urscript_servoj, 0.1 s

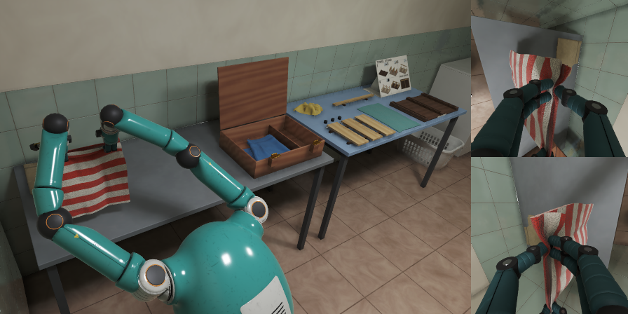R joints 166 15 -80 28 85 -105 -122, 597 65 388, 56 -15 -81, -79 21 -58, 0, tips 0 -11 145, 12 6 146, -12 6 146. L joints 152 66 -69 64 -87 98 20, 642 230 385, 55 -13 -82, 80 -21 57, 2, tips 0 16 145, 12 -2 145, -12 -3 145. Torso joints 298. Base. Camera -529 609 1153, 55 -63 -55, -72 -69 8
servoj([2.9021, 0.2604, -1.3913, 0.4880, 1.4776, -1.8294, -2.1226]) # right
rq_move(255) # right
set_thumb([0.000, -0.011, 0.145]) # right
set_index([0.012, 0.006, 0.146]) # right
set_middle([-0.012, 0.006, 0.146]) # right
servoj([2.6573, 1.1511, -1.2105, 1.1234, -1.5225, 1.7089, 0.3513]) # left
rq_move(251) # left
set_thumb([0.000, 0.016, 0.145]) # left
set_index([0.012, -0.002, 0.145]) # left
set_middle([-0.012, -0.003, 0.145]) # left
set_torso([0.298])
set_base([0.000, 0.000, 0.0000])

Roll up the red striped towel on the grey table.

servoj([2.8996, 0.2648, -1.3912, 0.4909, 1.4771, -1.8283, -2.1226]) # right
set_thumb([0.000, 0.016, 0.129]) # right
set_index([0.012, -0.014, 0.135]) # right
set_middle([-0.012, -0.014, 0.135]) # right
servoj([2.6570, 1.1460, -1.2120, 1.1186, -1.5246, 1.7081, 0.3511]) # left
rq_move(255) # left
set_thumb([0.000, -0.010, 0.131]) # left
set_index([0.012, 0.016, 0.135]) # left
set_middle([-0.012, 0.015, 0.135]) # left
set_base([0.039, -0.019, -0.0630])
